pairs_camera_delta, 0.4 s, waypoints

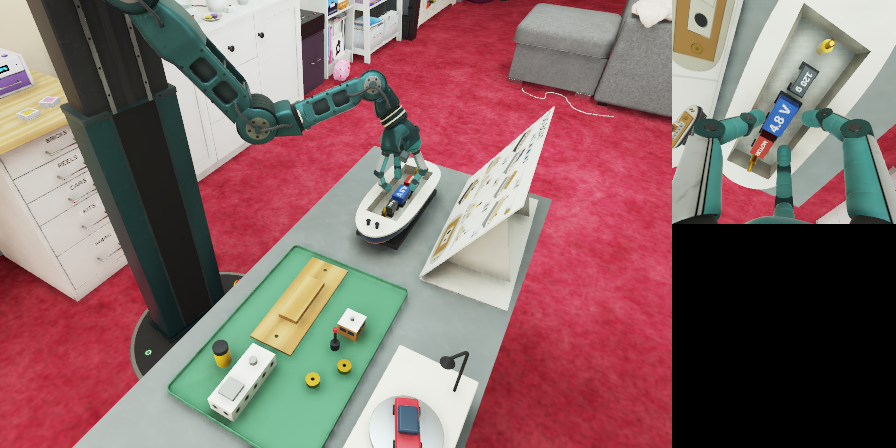R 156 -105 1095, 8 79 61, -86 -26 44, 50, tips 0 -34 153, 28 16 152, -29 17 152. Base. Camera 1516, 1 -75 -66

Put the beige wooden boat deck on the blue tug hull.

position x=-13 y=-5 z=-9 rotation rx=+0.3 ry=+3.8 rz=-0.5 grip=+25 thumb thumb_x=+0 thumb_y=-14 thumb_z=-1 index index_x=+14 index_y=+8 index_z=+1 middle middle_x=-13 middle_y=+7 middle_z=+0 | base forward=+0 left=+0 turn_left=+0.0
